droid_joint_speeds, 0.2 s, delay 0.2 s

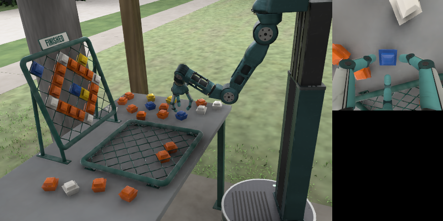R joints 7 20 102 -36 -100 -130, 490 -118 72, 0 0 -100, -33 95 0, 62, tips 0 -40 153, 34 20 152, -34 20 152. Torso joints 645. Base. Camera 335 1429 803, 14 -89 -43, -99 -12 -7

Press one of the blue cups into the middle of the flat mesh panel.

[0.00, -0.05, -0.12, 0.01, 0.14, 0.10, 0.77, 0.000, 0.033, 0.000, -0.026, -0.016, 0.000, 0.026, -0.016, 0.000, 0.000, 0.000, 0.000, 0.00]
